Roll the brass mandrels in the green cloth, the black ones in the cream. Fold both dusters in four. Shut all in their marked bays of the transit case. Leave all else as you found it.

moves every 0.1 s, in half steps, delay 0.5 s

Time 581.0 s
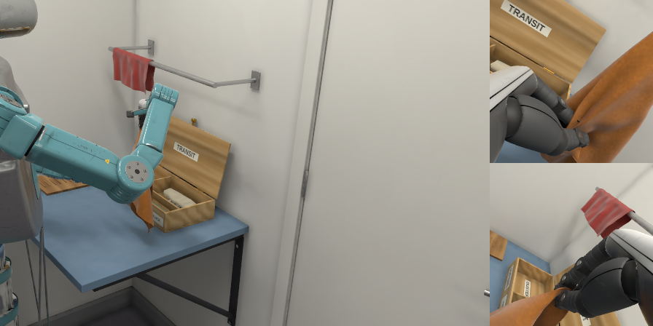C520 R436621630488593536469462587000t514540625i522549625m503547626e442620532 L423668629586531458458494409000t515461625i520450625m505452626e303653648

R508508484500514500500 L493492508516502503500
R508508484500514500500 L493494508516502503500e502492520
R509508482500514500500e503502473 L493492508515502505500e503490522
R509508482500514500500e501502473 L495492509517502506500e504490518
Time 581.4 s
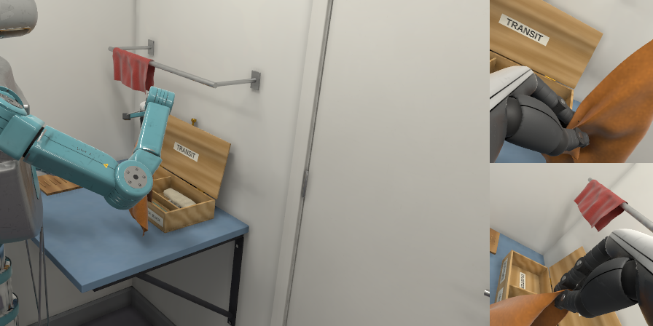C520 R437622627491593537477462590000t515540625i522549625m503547626e442622528 L421667631584537461457501409000t515461625i520450625m505452626e302652650

R509510482499514502500 L495492507517502506500e503492516
R509512482499516502500 L494492506518502504500e504492514
R510510482498516499500 L495492507518502504500e504492514
R509510482498516499500 L496490505519502507500e504494512
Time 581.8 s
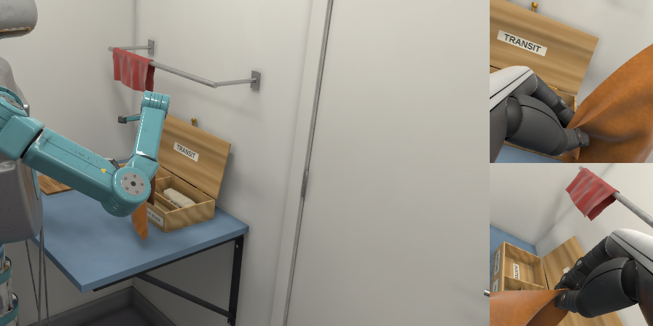C520 R439624623495593538486462591000t515540625i522549625m503547626e442624523 L420666632582544464456510411000t515461625i520450625m505452626e302650654

R509512482500516500500 L496490505518502509500
R509512482500516500500 L496490505518502510500
R509512482500518500500 L498488506515504512500
R509514482500518500500 L498488506515504512500
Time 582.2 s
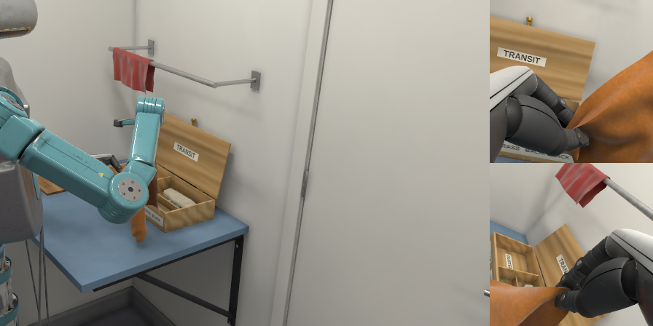C520 R441626619498593538497462593000t515540625i522549625m503547626e442625517 L418665634580552469454520413000t515461625i520451625m505452626e303648658

R506514483500516500500 L497490503517502512500
R506514483500516500500 L497488503517502512500
R508512484500518500500 L499486504517504512500
R507514486500518500500 L499488504517504512500
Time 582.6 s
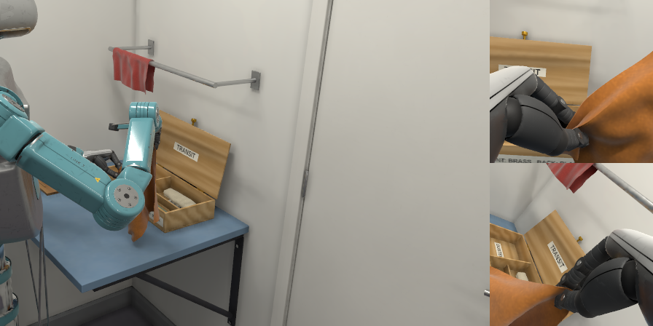C520 R443628615503593537508463592000t515540625i522549625m503547625e440627513 L417663636576561476451528417000t514461625i520451625m505452626e304647660

R505514485498516499500 L499488504515502512500
R505514485498516499500 L497486501515502512500e523494512
R505514485501518498500 L499486502517502512500
R505516485500518500500 L499488502517502512500
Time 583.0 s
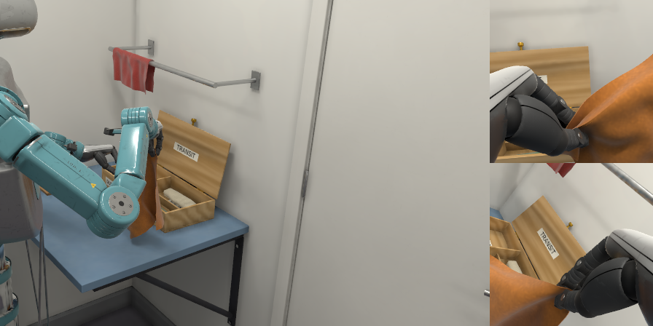C520 R445631612508593537520463591000t515540625i522549625m503547625e438630509 L416660637569570482446533422000t514461625i520451625m505452626e307645663

R505516485500516500500 L500488500515504512500
R505516487500516500500 L500486500515504512500
R505516487500516500500 L503486499515502512500
R504516489500516500500 L503488499515500512500
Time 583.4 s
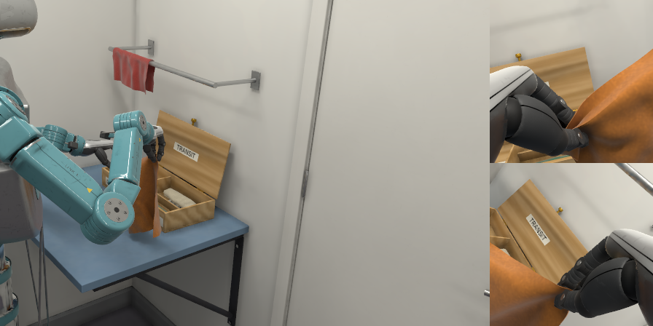C520 R447634608513593535531463587000t515540625i522549625m503547625e436633507 L416658638562578490442537428000t514461625i520451625m505452626e311644666

R504516489500516500500 L503488497512500513500
R504516489500514500500 L503488497512498513500
R503516491500514500500 L503488497512498513500
R503516491500514500500 L504488495512498513500
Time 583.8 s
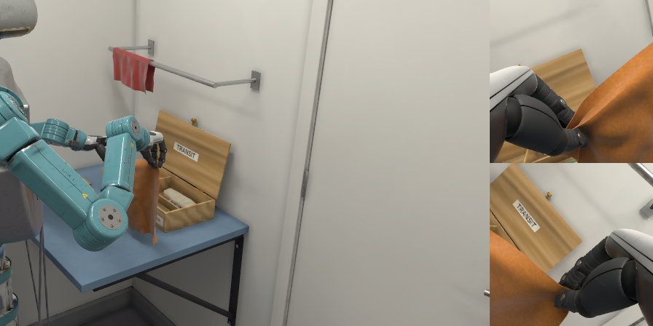C520 R448638605517593533542463583000t515540625i522549625m503547625e432636505 L415655638555584498437540434000t514461625i520451625m505452626e316644667

R503516491498514499500 L505488493511500512500
R503514491498512499500 L506490496511500512500
R501514492500512500500 L506490496511498510500
R500514494500512500500 L505490493509498510500
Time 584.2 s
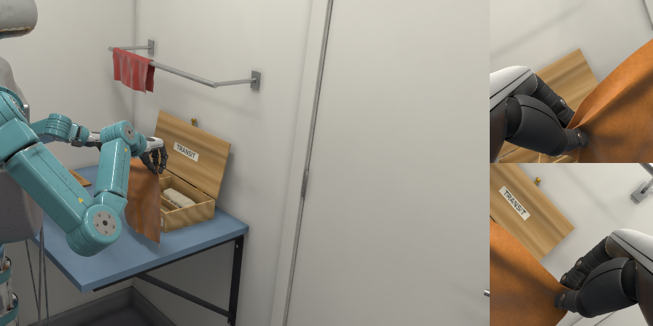C520 R449641603520593531551462577000t515540625i522549625m503547625e429639504 L416653638547588507434540437000t514461625i520451625m505452626e323645666

R502514494500512500500 L505490493507498509500e534496495
R502512494500510500500 L504490495507500509500
R502512494500510500500 L504490495507500509500
R502510494500508500500 L504492495508498507500
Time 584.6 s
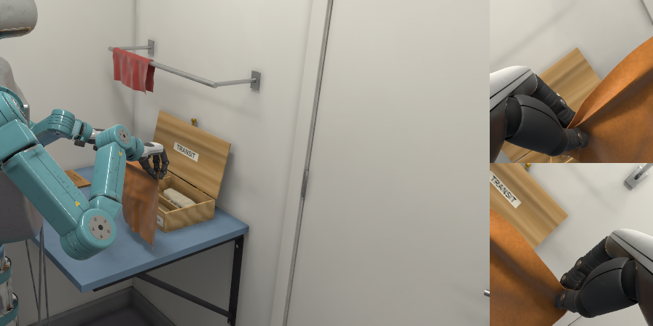C520 R450645600524593529559463572000t515540625i522549625m503547625e426642504 L417651637539591515430539440000t514461625i520451625m505452626e331646663

R501506496
L502498501501500503500
L500500500
hold
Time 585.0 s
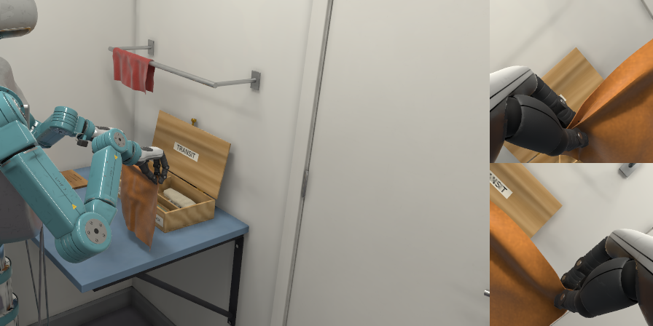C520 R450647599526593527564463567000t515540625i522549625m503547625e423644504 L417649636532592521428538442000t514461625i520451625m505452626e339645662

hold
hold
hold
R508500507 L510500508
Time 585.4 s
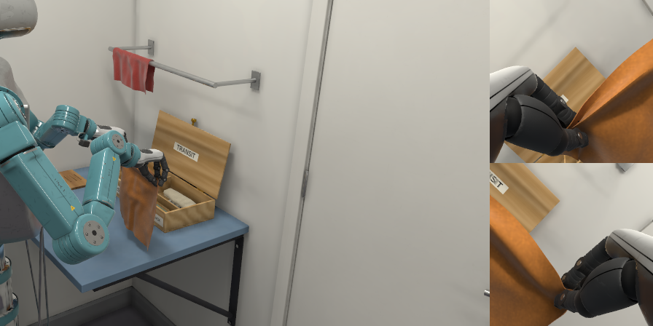C520 R450648599526593526566463565000t515540625i522549625m503547625e422645504 L418648636529593523427537443000t514461625i520451625m505452626e342645660

R517500512 L518500515
R522500516 L521500518
R524502517 L522502516
R524502517499502502500 L522502516498500499500
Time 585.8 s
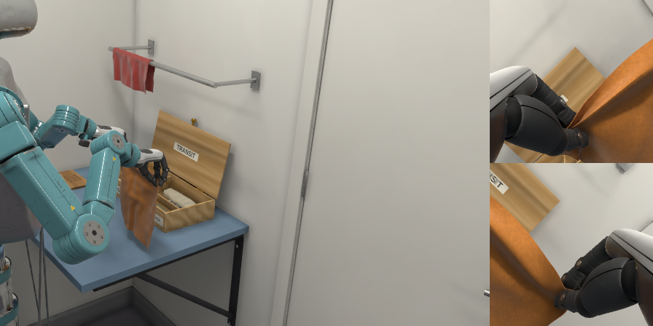C520 R450648598526593526566463565000t515540625i522549625m503547625e422645504 L418648636529593523427537443000t514461625i520451625m505452626e342645660

R522502516 L522504516497500501500
R520504516498500499500 L520506516
R518504515 L518506515
R517506512499500502500 L516508514499500502500
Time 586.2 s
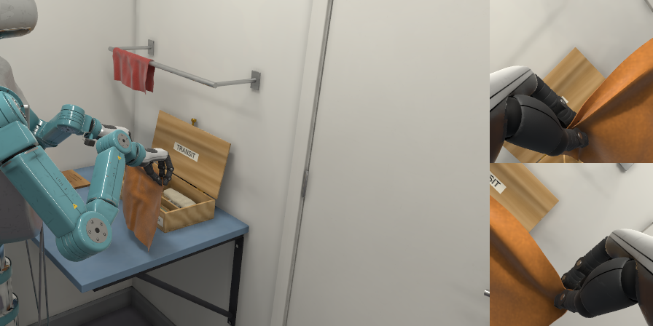C520 R454649601526593526566463565000t515540625i522549625m503547625e423644506 L421648639529593523427537443000t514461625i520451625m505452626e343644661

R516506510499500502500 L515508512
R512506508 L512510508
R509508505499500502500 L509510505
R503508503 L505512504497500501500
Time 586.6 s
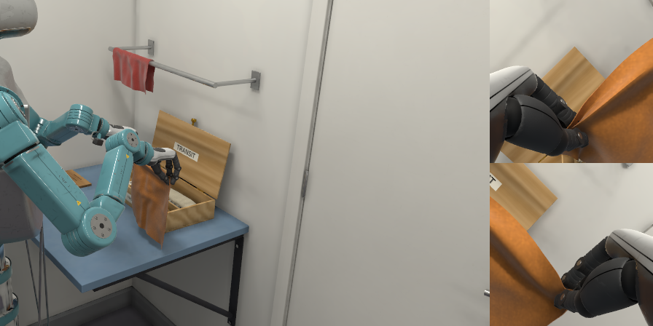C520 R459649605526593525567464565000t515540625i522549625m503547625e425644510 L426649642529593522427536442000t514461625i520451625m505452626e344643662

R500510500497500501500 L500514500e496498505
R495518496 L495516496
R490522492 L492520493
R487524489 L487524489499500502500
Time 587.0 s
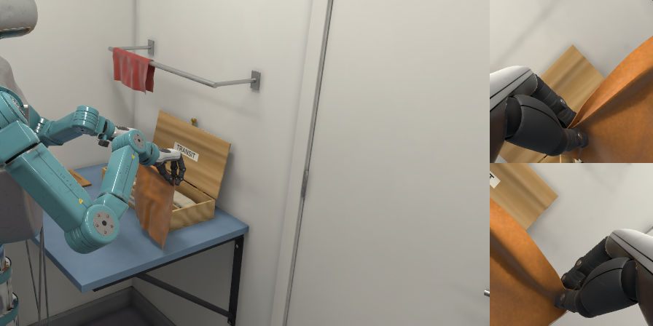C520 R462651607525594525567465565000t515540625i522549625m503547625e426643512 L429651644528594522427535442000t514461625i520451625m505452626e344643662

R486524486499500502500e492504480 L486526486
R486524486 L486524486
R486524486 L484522486499500502500
R484520486497500501500 L484520486
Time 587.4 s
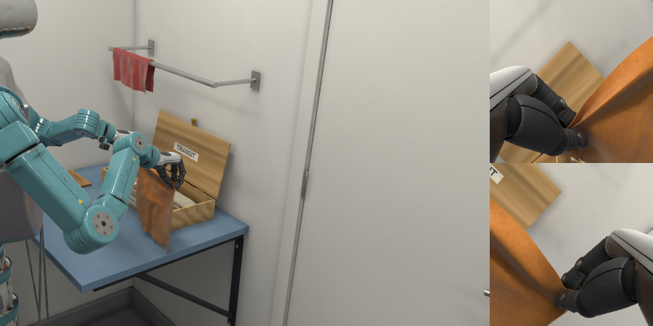C520 R461654606524594523567467566000t515540625i522549625m503547625e425643512 L429654644527594521427534441000t514461625i520451625m505452626e343643663

R482516485 L484518486
R482516485 L482516485497500501500
R484514486 L482514485
R484514484499500502500 L482514485499500502500
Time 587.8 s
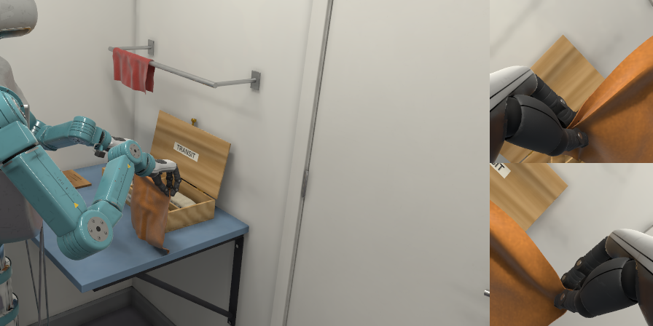C520 R458659604523594523568467566000t515540625i522549625m503547625e423645508 L425660641526594521426533441000t514461625i520451625m505452626e340645661

R484514486 L484514486
R486514486 L486514486499500502500
R486514486497500501500 L486514486
R486514486 L486512486
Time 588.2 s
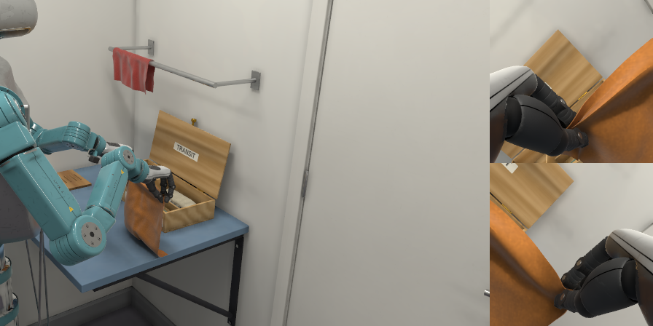C520 R454663600523595522568468566000t515540625i522549625m503547625e420646504 L422663638525595519426532441000t514461625i520451625m505452626e337647660

R485512488 L486512486
R487512489 L487512489e494502500
R489512490 L489512490499500502500
R489512490 L489512490
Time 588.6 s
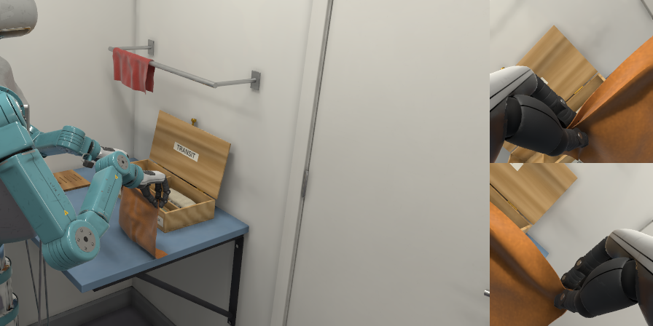C520 R451666597522595522568469567000t515540625i522549625m503547625e418647501 L418667635524595519426531441000t514461625i520451625m505452626e335648658

R489510490499500502500 L489510490
R490508492 L488510492
R492508493 L492508493
L495504496
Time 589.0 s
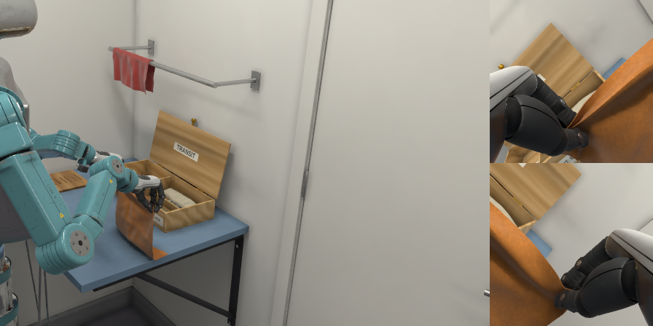C520 R448668595522595521568470567000t515540625i522549625m503547625e415648498 L415669632524595519426531441000t514461625i520451625m505452626e333649657

L498502499497500501500
R500500500
L500500500500500500500
hold
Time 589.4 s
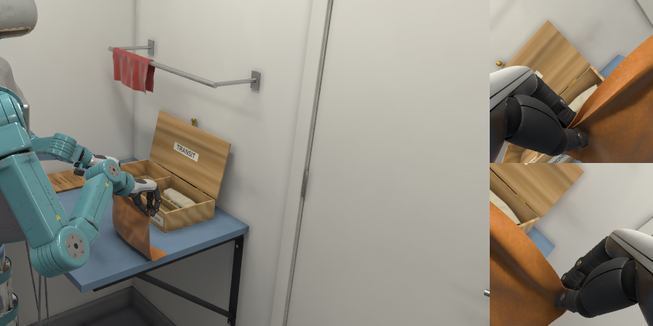C520 R446671593521596521568470567000t515540625i522549625m503547625e413649495 L413672630523595519425530441000t514461625i520451625m505452626e331650656

hold
hold
hold
hold
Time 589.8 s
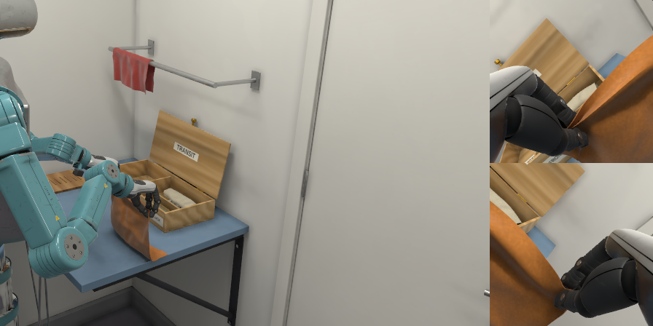C520 R445671592521596521568471567000t515540625i522549625m503547625e413649495 L412672630523596518425529440000t514461625i520451625m505452626e331650656

hold
R497500497 L499502497
R496500494 L498506495
R494500492497500501500 L496508494
R493502491 L496508494
R493502491 L496510494499500502500
R493502491 L496510492
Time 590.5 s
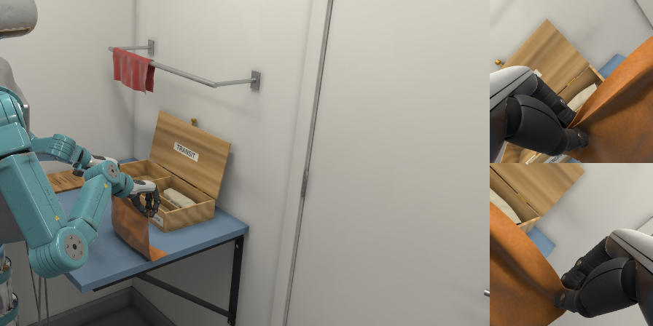C520 R445671592521596521568471567000t515540625i522549625m503547625e413649495 L412672630523596518425530441000t514461625i520451625m505452626e331650656

R493502491499500502500 L494510492
R493502491 L494510492497502501500
R492502493 L494512492
R494504494 L494512494
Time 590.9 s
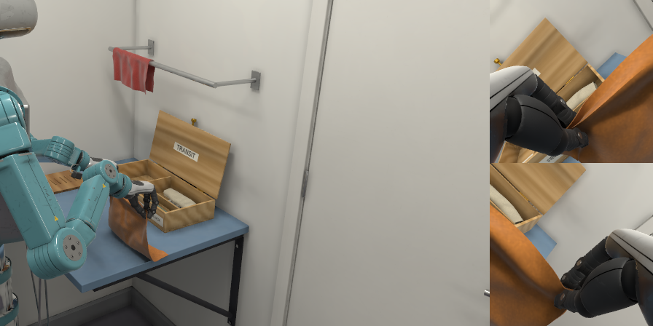C520 R444671591520596520568472567000t515540625i522549625m503547625e412649493 L412674629523596518425529440000t514461625i520451625m505452626e330651655

R494508492497500501500 L492512493
R493508491 L494512494499498502500
R492508493 L494512494
R494510494 L494510494
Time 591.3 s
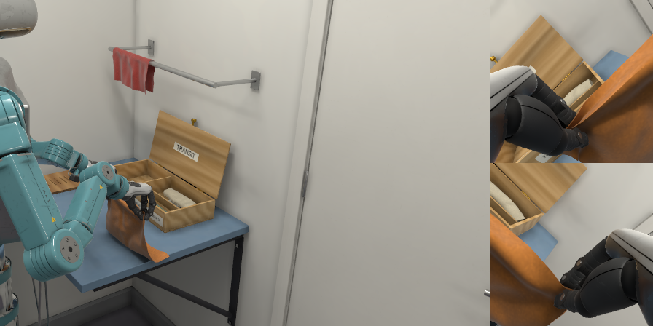C520 R442672589520596519569472567000t515540625i522549625m503547625e411648491 L410676627522596517425528441000t514461625i520451625m505452626e329652654

R496510494e501496492 L494510494
R495510496499500502500 L496510494
R497510497 L496508494499502502500
R497508497 L497506497
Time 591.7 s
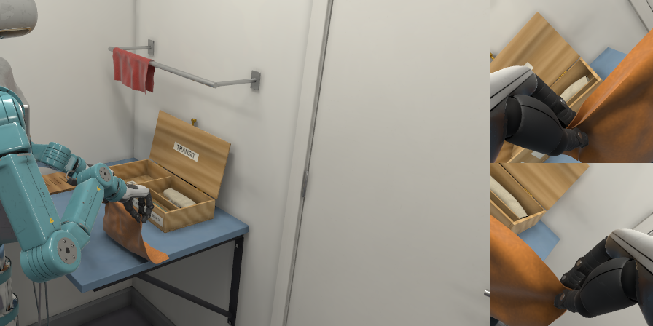C520 R441673587519596518569473568000t515540625i522549625m503547625e410648490 L409679625521596517425527440000t514461625i520451625m505452626e328652653

R499504497 L498504499
hold
hold
L500500500
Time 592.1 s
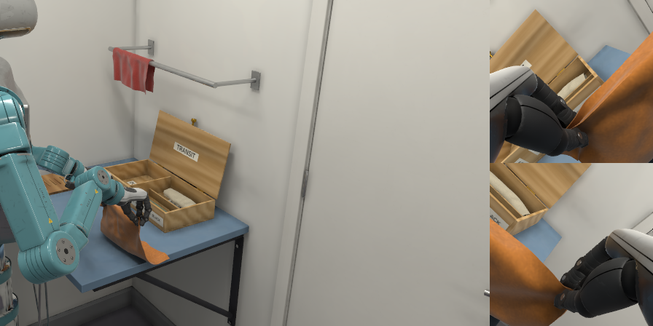C520 R440675586519597518569474568000t515540625i522549625m503547625e410648488 L408681624521596517425527440000t514461625i520451625m505452626e327653652

hold
hold
hold
R497506497 L496506494500498500500
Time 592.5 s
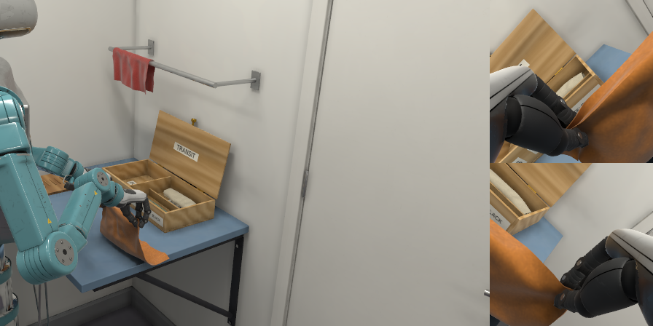C520 R439676585518597518569474568000t515540625i522549625m503547625e409648488 L407681624521596516424526441000t514461625i520451625m505452626e326653652

R493514495497498501500 L491510490497498501500e499502497
R491516495 L487514489497498501500e497502497
R493516495497498501500 L487514489499498502500
R493518495497498503500 L488516487499498504500
R492520493497496503500 L488516487497498503500
R493520495497496503500 L487516489497496503500
R492518497 L487516489
R494518498499498504500 L489516490499498502500
